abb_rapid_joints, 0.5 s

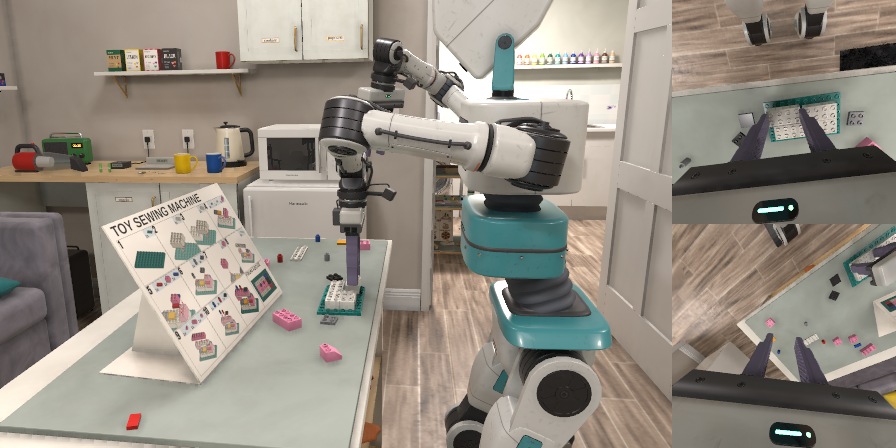R joints 136 65 -100 121 -68 109 -82, 353 -313 1141, 15 -13 -98, 68 73 0, 41. L joints 101 5 -111 98 -81 69 -89, 379 -33 882, 0 0 -100, -3 100 0, 57. Torso joints 367. Base. Camera 244 1165 1303, 14 -96 -24, -99 -14 -2
T_ROB_R: MoveAbsJ [135.9,65.0,-99.8,120.7,-68.3,109.0,-81.6], vmax, fine, tool0;
T_ROB_R: g_MoveTo 40.6;
T_ROB_L: MoveAbsJ [101.1,4.8,-110.6,97.5,-80.7,69.3,-89.1], vmax, fine, tool0;
T_ROB_L: g_MoveTo 56.7;
Set_torso [366.6];
Set_base [0.0,0.0,0.0];

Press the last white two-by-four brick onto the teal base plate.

T_ROB_L: MoveAbsJ [100.9,5.8,-111.0,97.6,-81.0,69.1,-89.8], vmax, fine, tool0;
T_ROB_L: g_MoveTo 46.7;
